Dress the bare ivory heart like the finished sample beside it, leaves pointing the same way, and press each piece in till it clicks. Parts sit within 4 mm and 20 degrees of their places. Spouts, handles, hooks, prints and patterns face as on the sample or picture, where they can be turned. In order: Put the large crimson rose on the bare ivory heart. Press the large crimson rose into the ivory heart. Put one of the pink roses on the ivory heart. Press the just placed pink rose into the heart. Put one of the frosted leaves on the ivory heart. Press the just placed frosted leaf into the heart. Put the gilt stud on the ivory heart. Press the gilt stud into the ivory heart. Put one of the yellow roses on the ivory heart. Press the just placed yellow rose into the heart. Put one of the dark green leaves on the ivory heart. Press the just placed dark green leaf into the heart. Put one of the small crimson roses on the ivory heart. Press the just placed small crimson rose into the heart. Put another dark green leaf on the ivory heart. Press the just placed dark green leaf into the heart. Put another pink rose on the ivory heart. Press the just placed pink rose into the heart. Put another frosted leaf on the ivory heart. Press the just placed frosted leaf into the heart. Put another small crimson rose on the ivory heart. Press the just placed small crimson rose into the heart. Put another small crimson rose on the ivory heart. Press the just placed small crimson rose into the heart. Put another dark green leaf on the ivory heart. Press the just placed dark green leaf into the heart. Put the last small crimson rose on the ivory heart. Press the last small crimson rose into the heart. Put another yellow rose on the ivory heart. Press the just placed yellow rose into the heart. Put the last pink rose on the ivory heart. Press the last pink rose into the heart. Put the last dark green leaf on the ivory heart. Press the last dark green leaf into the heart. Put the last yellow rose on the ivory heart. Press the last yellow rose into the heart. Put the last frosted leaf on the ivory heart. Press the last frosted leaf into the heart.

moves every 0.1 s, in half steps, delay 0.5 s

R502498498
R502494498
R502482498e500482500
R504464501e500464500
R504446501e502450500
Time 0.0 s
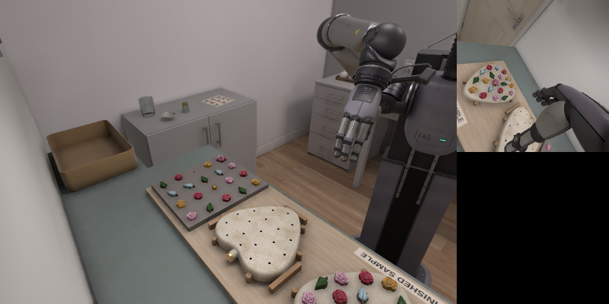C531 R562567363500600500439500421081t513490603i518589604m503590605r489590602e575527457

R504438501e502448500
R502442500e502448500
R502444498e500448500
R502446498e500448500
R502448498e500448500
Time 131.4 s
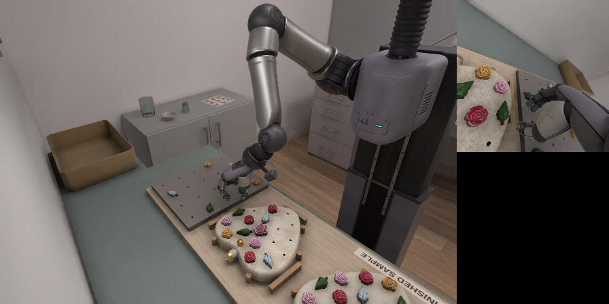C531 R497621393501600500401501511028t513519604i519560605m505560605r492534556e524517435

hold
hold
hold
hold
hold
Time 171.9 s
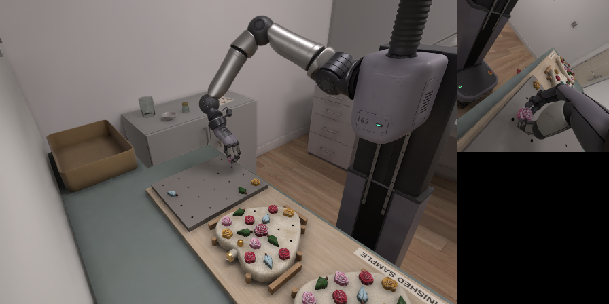C531 R498623448500600500559500419019t513523604i520555606m505554605r491534551e527526487

R513498452500546500500
R513498452500546500500
R513500452500548500500r500501499
R513500452500548500500
R513498452500548500500
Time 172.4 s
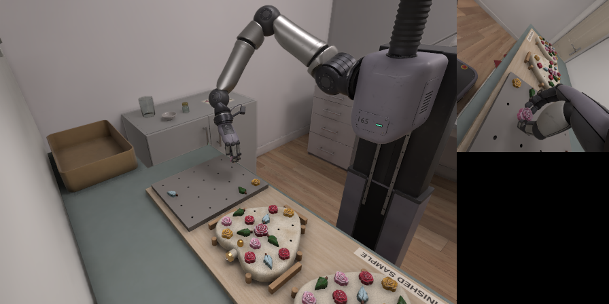C531 R500618439500600500527500404020t513522605i520555605m505554605r491535548e531519488

R513498452500546500500
R513498452499546502500
R513500452499546502500
R513498452500548500500
R513498452500548500500t501511498e483514490
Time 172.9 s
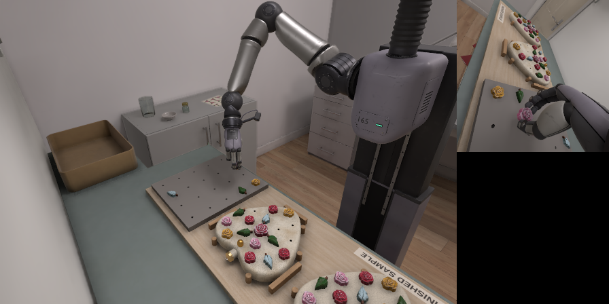C531 R502618429500600500491500400020t513522605i520555605m505554605r491536547e533517487

R513498452500546500500t501511497
R513500452500546500500t501513496i499493498m500496498
R512500453500546500500t501514496i499492498m500495498
R513500452500548500500
R513498452499548502500
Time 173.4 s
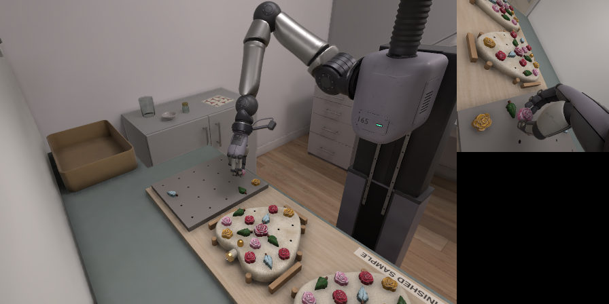C531 R505618419500600500457500410020t513522605i520555605m505554605r491536547e531517484

R513498452499546502500
R512498453499546502500
R513500452500546500500
R513500452500548500500
R514500450500548500500
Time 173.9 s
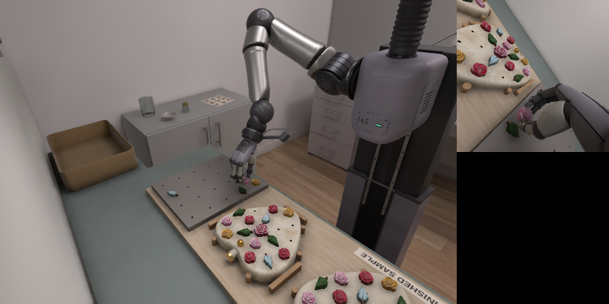C531 R507618408501600500428501431019t513523604i520555605m505554605r491536547e525521479

R513498452500546500500e489506414
R513498452500546500500e494508414
R513498456500546500500e498508419
R512500461500546500500e502510424
R512504470500540500500e503510438
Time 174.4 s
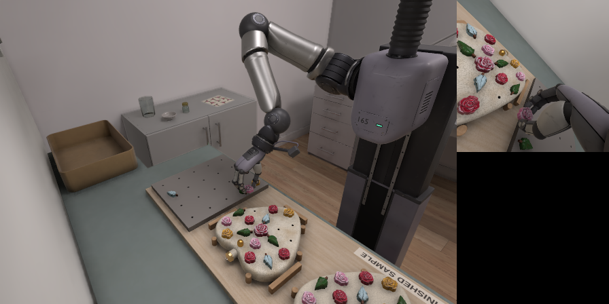C531 R510618398500600500408500461019t513523604i520555605m505554605r491536547e519523464

R508510479500532500500e501514452
R505508489500520500500e500512469
Rt501508498i499494498m500497499e499508486
hold
hold
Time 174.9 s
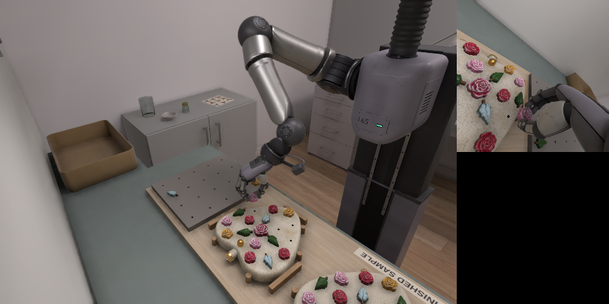C531 R512618389500600500400500495019t513523604i520555605m505554605r491536547e518524445

R503510499t500509498
R504520500
R504524500
R503520499
R503516499
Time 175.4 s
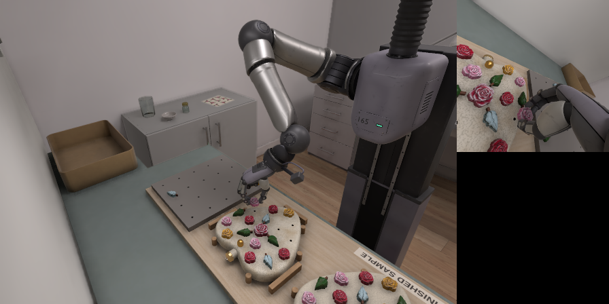C531 R513620387501600500400501507020t513523604i520555605m505554605r491536547e518526439

R501514498
hold
R503504499
hold
hold
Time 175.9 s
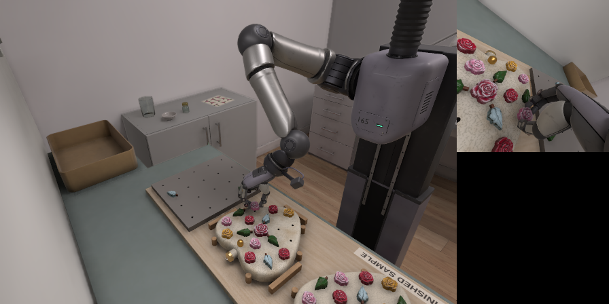C531 R513624387501600500400501506020t513523604i520555605m505554605r491536547e517528437

hold
R503502499t501507498i500496499m500498499
R501506498t500502500i500499500m500499500
R501506498t500499500i500501500m500501500
R502502501t500498500i500502500m500502500
R502486501t500497500i500503500m500504500
